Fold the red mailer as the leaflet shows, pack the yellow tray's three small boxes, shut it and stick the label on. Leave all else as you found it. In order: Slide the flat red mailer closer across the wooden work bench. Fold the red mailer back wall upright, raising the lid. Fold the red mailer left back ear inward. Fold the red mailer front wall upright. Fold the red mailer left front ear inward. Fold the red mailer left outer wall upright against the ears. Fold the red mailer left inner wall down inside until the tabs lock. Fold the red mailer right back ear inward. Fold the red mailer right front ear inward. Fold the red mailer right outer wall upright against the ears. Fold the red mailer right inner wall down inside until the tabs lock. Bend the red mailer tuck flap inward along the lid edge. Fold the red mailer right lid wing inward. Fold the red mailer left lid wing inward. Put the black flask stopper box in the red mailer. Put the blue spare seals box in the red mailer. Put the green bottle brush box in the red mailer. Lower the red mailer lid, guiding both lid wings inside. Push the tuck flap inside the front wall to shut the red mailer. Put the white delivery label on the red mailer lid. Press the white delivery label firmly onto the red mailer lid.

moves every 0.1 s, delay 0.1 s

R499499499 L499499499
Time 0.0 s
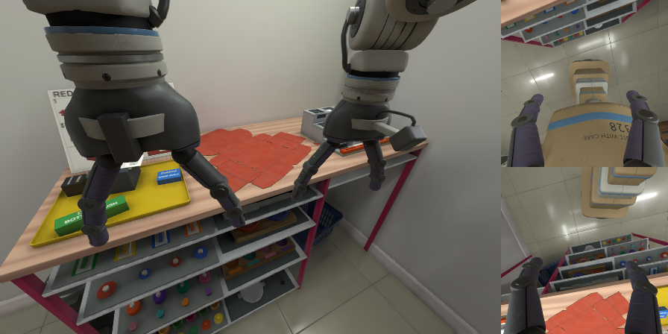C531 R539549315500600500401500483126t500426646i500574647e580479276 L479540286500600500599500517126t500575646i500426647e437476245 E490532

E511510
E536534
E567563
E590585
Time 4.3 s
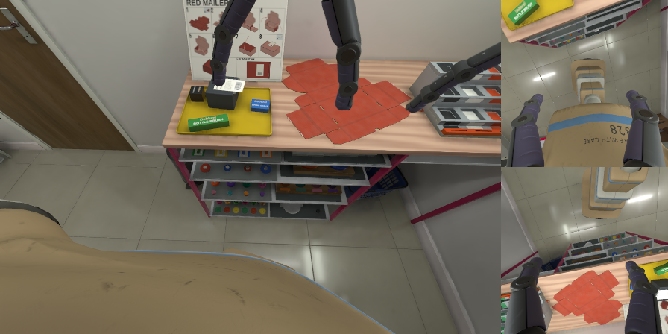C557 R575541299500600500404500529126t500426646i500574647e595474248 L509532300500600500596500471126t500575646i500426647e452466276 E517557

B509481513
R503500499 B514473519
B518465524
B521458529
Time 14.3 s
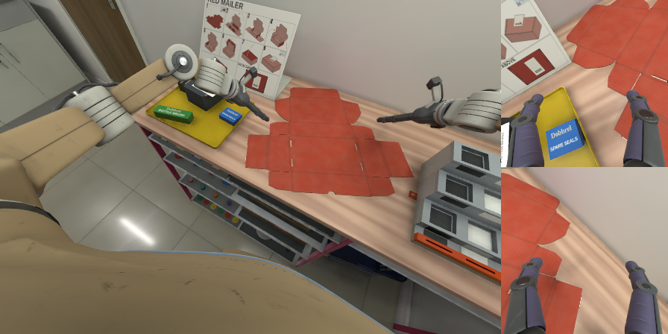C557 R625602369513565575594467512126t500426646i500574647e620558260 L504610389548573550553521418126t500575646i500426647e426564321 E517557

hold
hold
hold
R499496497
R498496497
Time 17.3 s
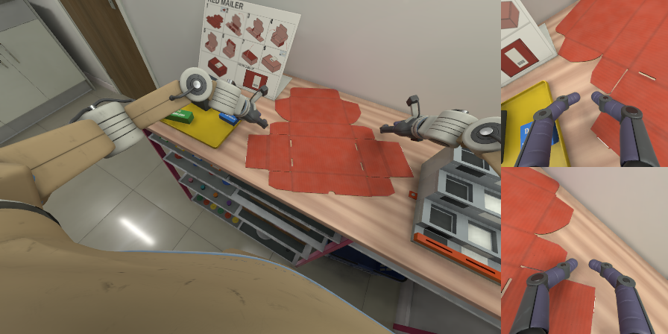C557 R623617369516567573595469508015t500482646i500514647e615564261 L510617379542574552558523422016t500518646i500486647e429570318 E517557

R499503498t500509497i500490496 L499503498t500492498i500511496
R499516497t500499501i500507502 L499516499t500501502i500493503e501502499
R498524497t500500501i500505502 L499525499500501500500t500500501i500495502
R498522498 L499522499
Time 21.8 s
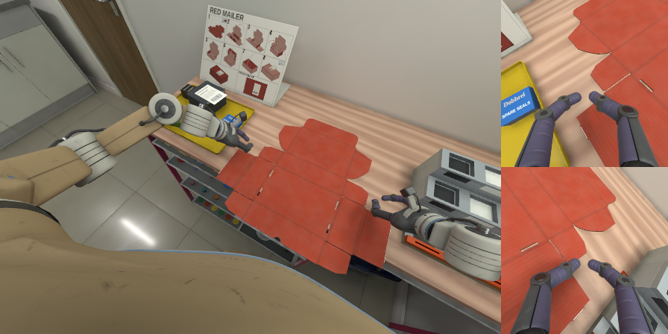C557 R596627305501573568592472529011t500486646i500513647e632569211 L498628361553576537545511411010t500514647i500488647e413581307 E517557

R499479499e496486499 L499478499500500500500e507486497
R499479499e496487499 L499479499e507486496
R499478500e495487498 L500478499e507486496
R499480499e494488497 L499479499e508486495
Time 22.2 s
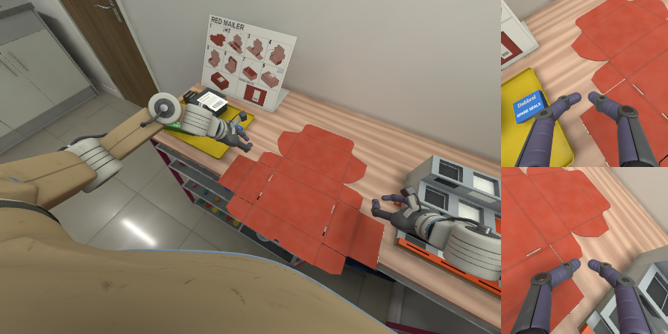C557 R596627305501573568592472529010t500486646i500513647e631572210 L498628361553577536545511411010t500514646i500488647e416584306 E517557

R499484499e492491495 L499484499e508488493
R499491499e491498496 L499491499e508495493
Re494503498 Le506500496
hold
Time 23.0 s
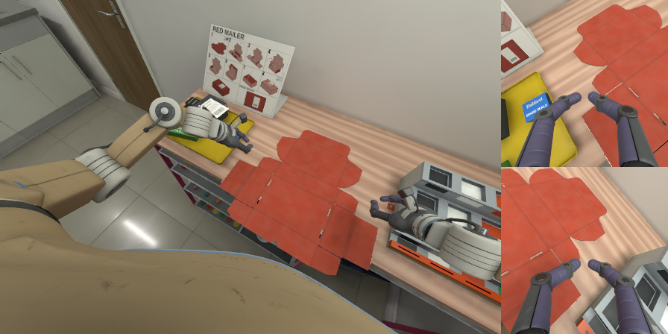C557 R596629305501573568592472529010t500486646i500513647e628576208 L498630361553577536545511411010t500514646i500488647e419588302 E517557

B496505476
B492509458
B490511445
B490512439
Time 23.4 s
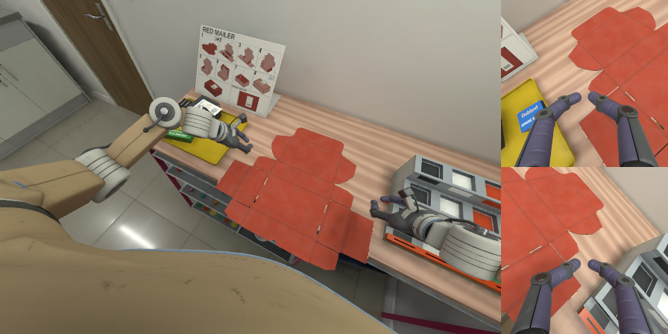C557 R596629305501573568592472529010t500486646i500513647e627576207 L498630361553577536545511411010t500514646i500488647e418588301 E517557

B490512442
B492510453
B495506470
hold
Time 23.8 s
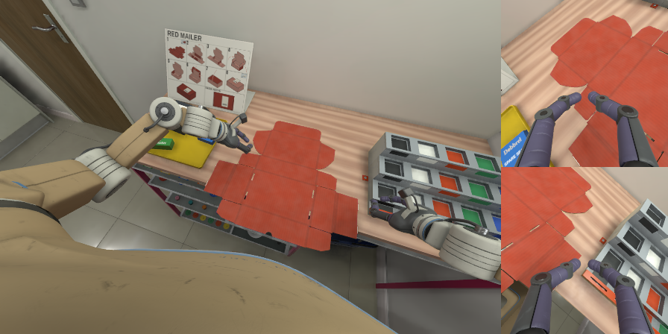C557 R596629305501573568592472529010t500486646i500513647e628576208 L499630361553577537545511411010t500514646i500488647e419588303 E517557

hold
hold
hold
hold
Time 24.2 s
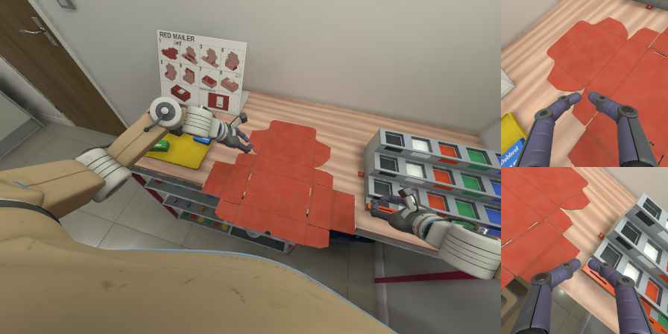C557 R596629305501573568592472529010t500486646i500513647e627576208 L498630361553577536545511411010t500514646i500488647e418588302 E517557

Le499497503
Le493490509
L500498500e488483514
Le487479516
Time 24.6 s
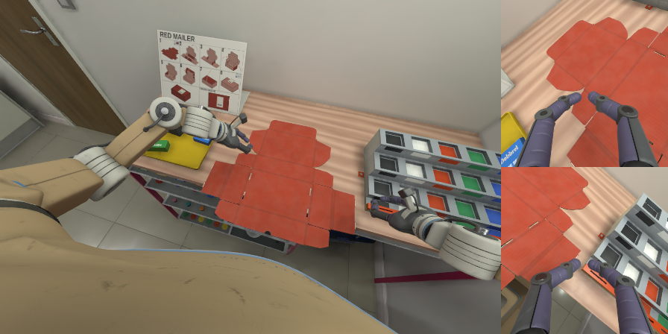C557 R596629305501573568592472529010t500486646i500513647e628576208 L499630361553577537545511411010t500514646i500488647e417586304 E517557

Le489479515
Le490478515
Le492478514
Le495480512
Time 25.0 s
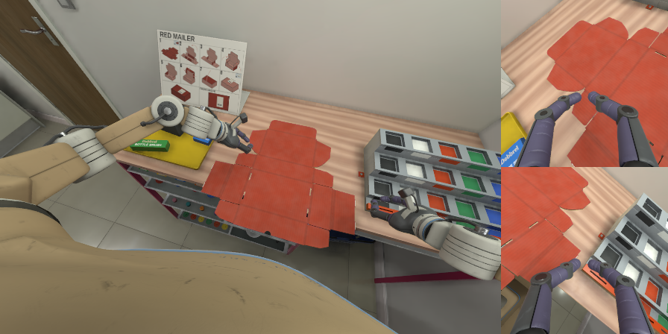C557 R596629305501573568592472529010t500486646i500513647e628576208 L499630361553577537545511411010t500514646i500488647e412577310 E517557

hold
hold
hold
L499499499
Re504495505
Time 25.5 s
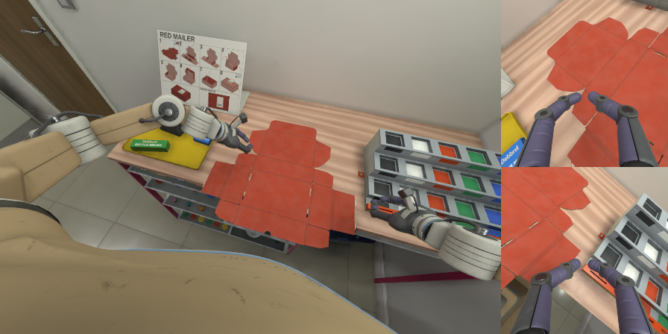C557 R596630305501573568592472529010t500486646i500513647e628576208 L499630361553577537545511411010t500514646i500488647e410573313 E517557

Re509488509
Re511485510
Re510484511
Re509485511
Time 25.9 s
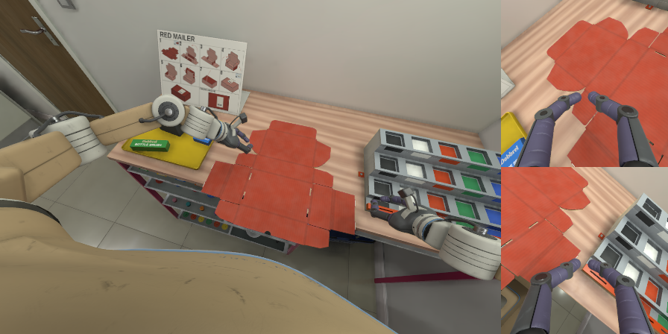C557 R596629305501573568592472529010t500486646i500513647e631572210 L499630361553577536545511411010t500514646i500488647e410573313 E517557

Re507487509
hold
hold
hold
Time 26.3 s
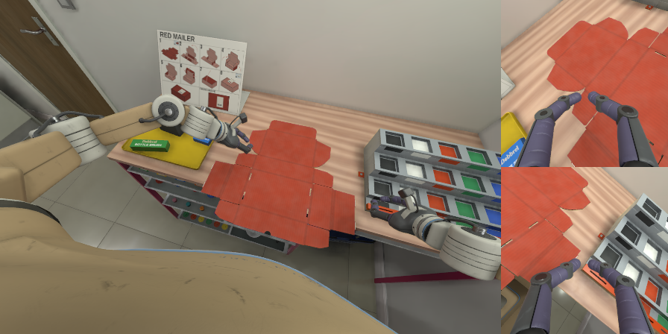C557 R596629305501573568592472529010t500486646i500513647e634567213 L498630361553577537545511411010t500514646i500488647e410573312 E517557

hold
R485503504505494500500 L489503509500496497500
R471507508510489501500 L478507520501492494500
R464508509513487501500 L473509525501491493500
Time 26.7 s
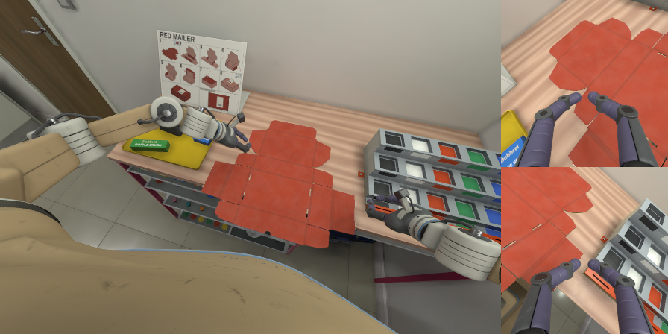C557 R592631306497570571590471533010t500486646i500513647e632568213 L496631364554575538549510413010t500514646i500488647e409573312 E517557

R464507509514487500500 L473509526501490492500e488502493
R465507509514487500500 L473509526501490492500
R466508509514487500500 L474509525501490493500
R466508509514487501500e484519506 L475508524501490493500
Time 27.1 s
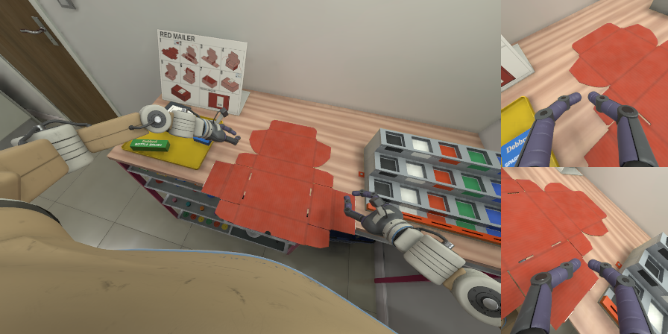C557 R577634311482556581583465543010t500486646i500513647e626578211 L485635375556569547561505421010t500514646i500488647e404574308 E517557

R465508509513487501500 L475508524501490493500
R465508510513487501500 L474509525501490493500
R468507509512488500500 L477508523501491493500
R480504505508492500500 L486505514
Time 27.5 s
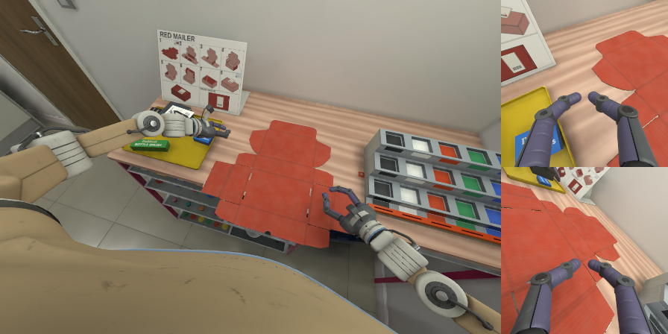C557 R562637316466540585575457550010t500486646i500513647e619587214 L475639387555563555572498430010t500514646i500488647e403576306 E517557

L494501504501498498500
hold
hold
hold
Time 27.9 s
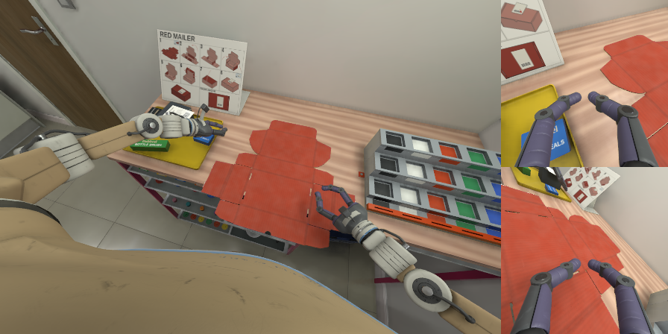C557 R559638316461535585572454552010t500486646i500513647e616589215 L472640389555560557574496433010t500514646i500488647e403577305 E517557

hold
L501499499
R501500499 L502498499
L502498499
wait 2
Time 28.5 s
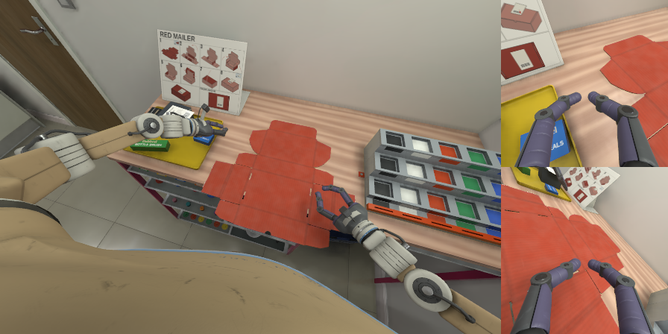C557 R559638317461536585572454552010t500486646i500513647e616589215 L472640389555561557574497433010t500514646i500488647e404577305 E517557

Lt500510500i500510496
Lt500521501i500524485
Lt500530503i500529481
Lt500530501i500524480
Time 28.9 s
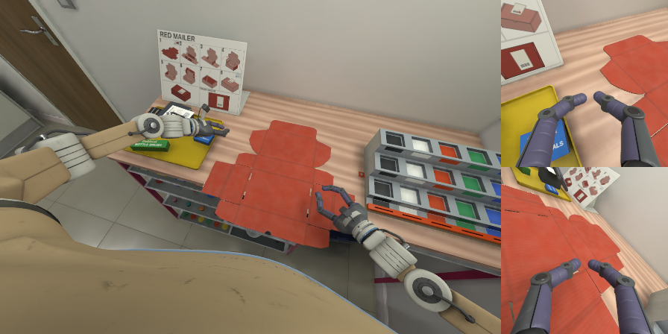C557 R559638317461536585572454552010t500486646i500513647e616589215 L473640389555561557574497433009t500527647i500502639e404577305 E517557

Lt500530498i500515481
Lt500530494i500508483
Lt500525494i500504485
Lt500518495i500502486
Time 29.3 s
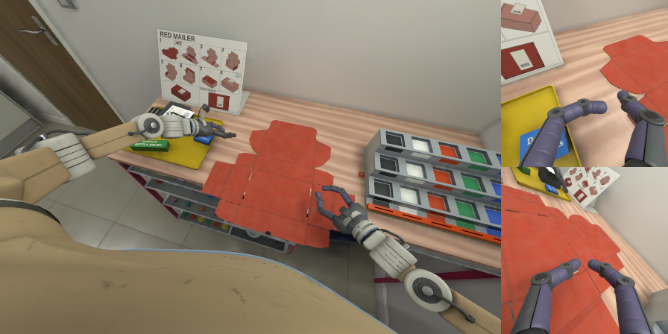C557 R559638317461536585572454552010t500486646i500513647e616589215 L473640389555561557574497433023t500560646i500521619e404577305 E517557

Lt500512497i500500486
Lt500510497i500500487
Lt500509497
Lt500509496
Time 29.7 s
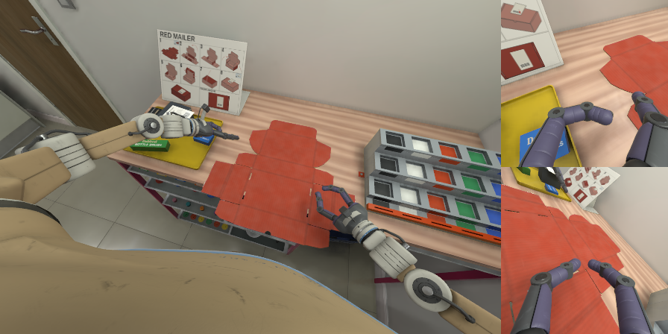C557 R559638317461536585572454552010t500486646i500513647e616589215 L473640389555561557574497433044t500582641i500522600e404577305 E517557

Lt500508495
Rt500487503i500513503 Lt500508495
Rt500457503i500544503 Lt500507495
Rt500433493i500573492 Lt500506496
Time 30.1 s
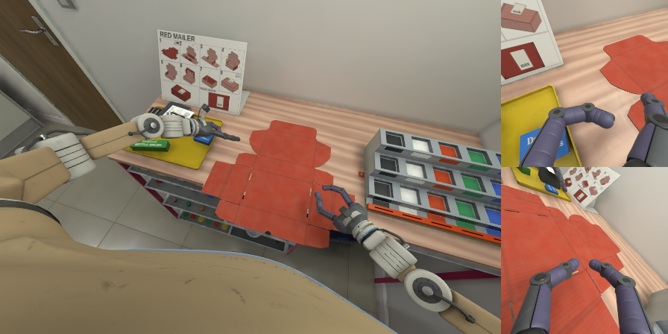C557 R559638317461536585572454552022t500480648i500518648e616589215 L473640389555561557574497433054t500592635i500522598e404577305 E517557

Rt500430481i500575480
Rt500452478i500554477
Rt500475483i500527483
Rt500492493
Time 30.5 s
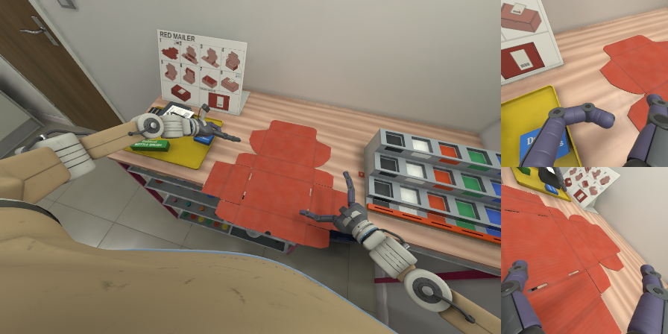C557 R559638317461536585572454552126t500408635i500592636e616589215 L473640389555561557574497433058t500597632i500522598e404577305 E517557

Rt500493494
Rt500494495
Rt500498497
R500500500 L501500500
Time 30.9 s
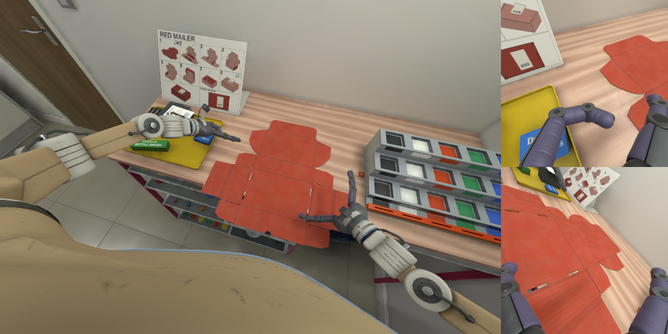C557 R559638317461536585572454552126t500399627i500602629e616589215 L473640389555561557574497433058t500597632i500522598e404577305 E517557

R496506501 L505507505
R491512503 L511514512
R489515504 L513518515
R489515504 L513518515
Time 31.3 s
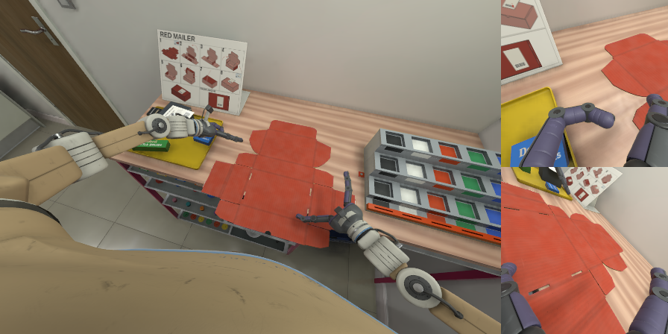C557 R557642318461535585572454552126t500399626i500602629e614591217 L476645393556560557574496432058t500597632i500522597e409579307 E517557

R493511501 L509514508
R498507499 L505509501500499501500
R500505498 L503506498
R500504499 L503506497
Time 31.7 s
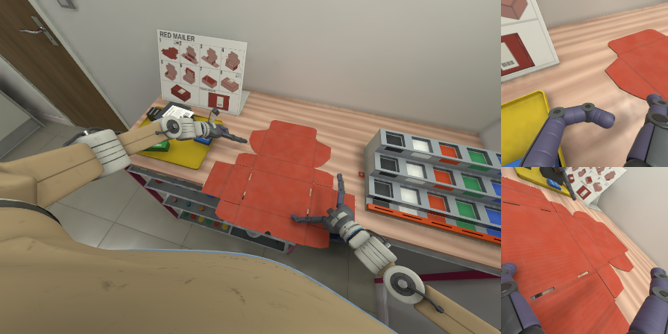C557 R555647319461535585572454552126t500399626i500602629e610594218 L479651396555561557574497433058t500597632i500522597e420580310 E517557

R500505499 L503506498500500500500
R500505499 L504507497
R500504499 L512506493
L520505488
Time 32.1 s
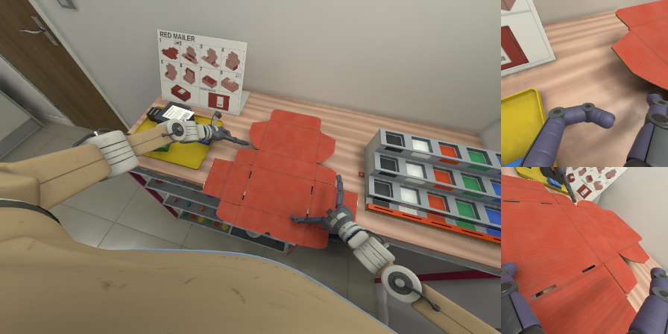C557 R555649319461536585573455552126t500399627i500602629e609595218 L481654396555561557574497433058t500597632i500522597e425581310 E517557

Rt500499499 L525503486
L526501486
L527500487
R500499499t500498499 L525498489e511501500
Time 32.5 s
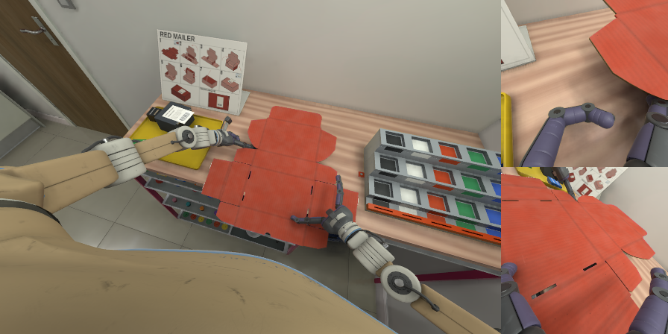C557 R555649319461536585573455552126t500399627i500602629e608595219 L491656391555561557574497433058t500597632i500522597e428584308 E517557

R500495500 L516497493t500499501
R500490501501500500500 Lt500498501
R503486507503499501500t500500499 L500498498t500497501
R507484515506499503500t500501500
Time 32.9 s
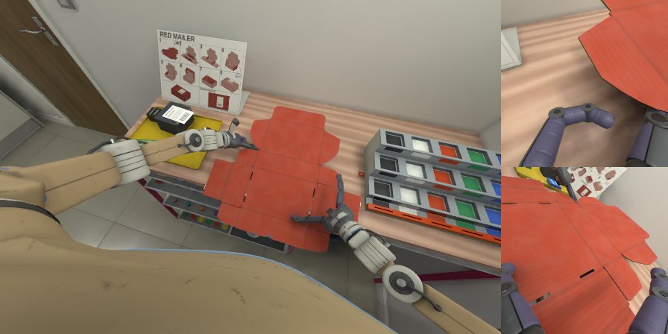C557 R555647319461535585572455552126t500398626i500602629e609594218 L497656389555561557574497433057t500595633i500522597e430584308 E517557

R514484526510499505500
R518487535512498506500 Lt500500501
R518497536510498505500
R515508531506499503500
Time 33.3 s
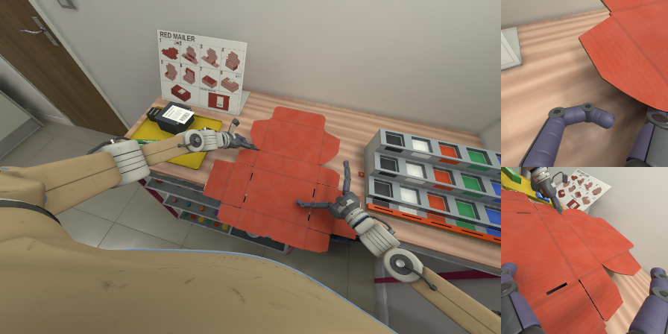C557 R561641332457520588574453547126t500399627i500602629e608594224 L497656388555561557574497433055t500594634i500522597e430585308 E517557

R508513516 Lt500501500
R504513505 Lt500503498
R501515499 Lt500506496
R501516499 Lt500507494
